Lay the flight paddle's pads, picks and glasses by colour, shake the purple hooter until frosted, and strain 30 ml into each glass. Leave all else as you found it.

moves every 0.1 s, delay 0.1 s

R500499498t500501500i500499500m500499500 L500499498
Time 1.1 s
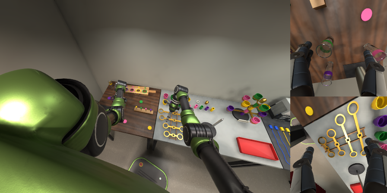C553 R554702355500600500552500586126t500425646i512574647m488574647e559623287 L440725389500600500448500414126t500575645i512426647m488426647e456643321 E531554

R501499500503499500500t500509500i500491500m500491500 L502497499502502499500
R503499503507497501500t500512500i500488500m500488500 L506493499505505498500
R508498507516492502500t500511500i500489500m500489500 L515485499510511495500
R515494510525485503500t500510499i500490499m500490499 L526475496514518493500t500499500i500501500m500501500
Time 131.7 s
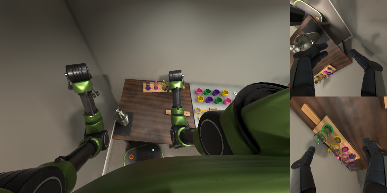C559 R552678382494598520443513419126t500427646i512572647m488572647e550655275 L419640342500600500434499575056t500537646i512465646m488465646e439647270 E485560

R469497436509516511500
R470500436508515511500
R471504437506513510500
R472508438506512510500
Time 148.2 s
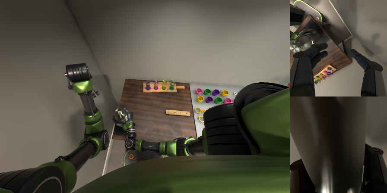C559 R450693322426500568432500426076t500439646i512533647m488532647e556656261 L419641343500600500434499575056t500537646i512465646m488465646e439647270 E485560

Ri500501499
Rt500510500i500499499m500499499
hold
Rt500505500i500497500
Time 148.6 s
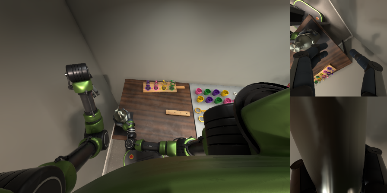C559 R450693322426500568432500426065t500447646i512530646m488530646e556656261 L419641343500600500434499575056t500537646i512465646m488465646e439647270 E485560

Rt500505500i500496500m500496500
Ri500496500m500496500
Rt500504500i500496500m500496500
Rt500504500i500496500m500495500
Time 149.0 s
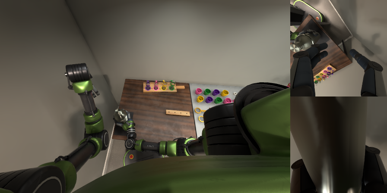C559 R450693322426500568432500426056t500452646i512526646m488526646e556656261 L419641343500600500434499575056t500537646i512465646m488465646e439647270 E485560

Rt500504500i500496500
Rt500504500i500496500m500496500
Rt500504500i500496500m500495500
hold
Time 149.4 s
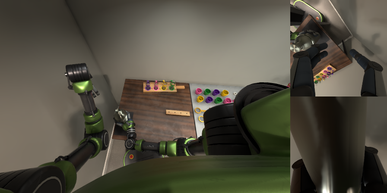C559 R450693322426500568432500426050t500456646i512522646m488523646e556656261 L419641343500600500434499575056t500537646i512465646m488465646e439647270 E485560

R500499500
R500493500t500503500m500496499
R501485500
R504474503498502504500t500505500i500497499m500495499
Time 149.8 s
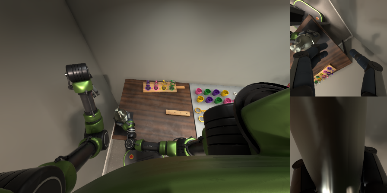C559 R450692323426500568432500426048t500457646i512521646m488522646e556656261 L419641343500600500434500575056t500537646i512465646m488465646e439647270 E485560

R508465507495503507500
R514457513492505512500t500507499i500495498m500494498
R519453518489506515500
R523453522487507517500t500508499i500494498m500492498
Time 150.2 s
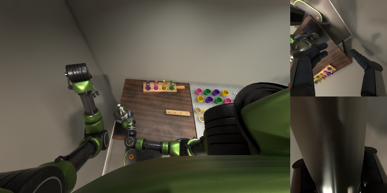C559 R453681325429498570430489429046t500458645i512520645m488521646e560655260 L419641343500600500434500575056t500537646i512465646m488465646e439647270 E485560

R524455523486508518500
R525459525486508518500t500509500i500494499m500492498
R526463525486508518500
R528467526486508518500t500510499i500493498m500491497
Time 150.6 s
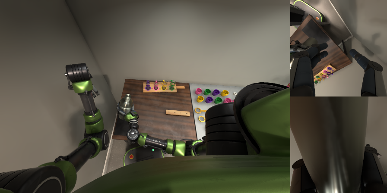C559 R461667334436496577429464439044t500459645i512520645m488521645e566654257 L419641343500600500434500575056t500537646i512465646m488465646e439647270 E485560

R529470527485507518500t500511499i500492498m500490498
R530474527485507518500t500512499i500491498
R531476528485507518500t500513499i500491498m500489498
R532479529486508518500
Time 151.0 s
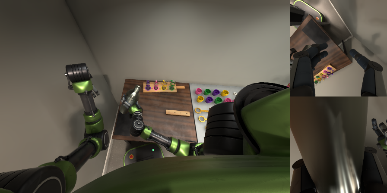C559 R470657343443497582435441453043t500459645i512519645m488520645e569654254 L419641343500600500434500575056t500537646i512465646m488465646e439647270 E485560

R533481530486508518500t500515498i500490497m500488496
R534484530486508518500
R535485531487508519500t500516498i500489497m500487496
R537487532488508519500t500517498i500489497m500487496
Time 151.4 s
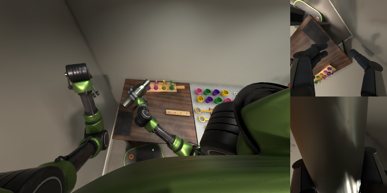C559 R481652354451499587446422469042t500460645i512519645m488520645e568654250 L419641343500600500434500575056t500537646i512465646m488465646e439647270 E485560

R538489533489509520500t500518498i500488497m500486496
R539491534489509520500
R540493535490509521500t500519497i500487496m500485495
R541494536491508521500t500520497m500484495
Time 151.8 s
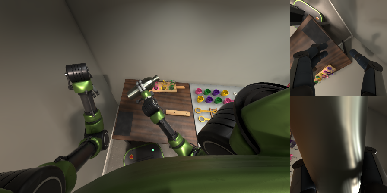C559 R494649366460501592463408485042t500460645i512519645m488519645e563654247 L419641343500600500434499575056t500537646i512465646m488465646e439647270 E485560

R542495536492508521500t500521496i500486495
R543497536493508521500
R542499535494508521500t500522496i500485495m500483494
R535500528495506517500t500523496i500485495m500482494
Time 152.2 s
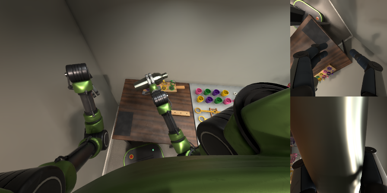C559 R507648378468500595485401495040t500461644i512518644m488519645e557655248 L419641342500600500434499575056t500537646i512465646m488465646e439647270 E485560

R527500520496505513500
R516499511t500524495i500483494m500481493
hold
Rt500526495i500482494m500480493
